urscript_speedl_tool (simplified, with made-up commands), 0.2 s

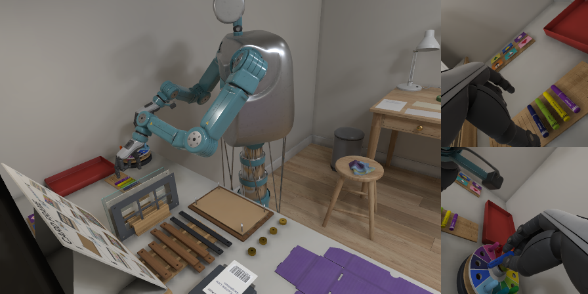R -397 512 1217, -25 96 -11, -89 -28 -37, 2, tips 14 39 124, 24 56 125, 6 55 125. L -421 596 997, -9 100 0, 69 6 72, 54, tips 15 0 125, 15 -94 126, 7 -44 74. Base. Camera 1496, -3 46 89, 100 8 0

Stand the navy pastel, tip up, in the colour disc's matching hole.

right: speedl(in_tool([-0.005, -0.019, 0.063, 0.00, 0.00, 0.00]), a=5)
right: rq_move(254)
right: set_thumb([0.000, 0.000, 0.000])
right: set_index([0.000, 0.000, 0.000])
right: set_middle([0.000, 0.000, 0.000])
left: speedl(in_tool([-0.005, -0.021, 0.086, -0.21, -0.01, -0.28]), a=5)
left: rq_move(111)
left: set_thumb([0.000, 0.000, 0.000])
left: set_index([0.000, 0.000, 0.000])
left: set_middle([0.000, 0.000, 0.000])
set_base([0.000, 0.000, 0.00])
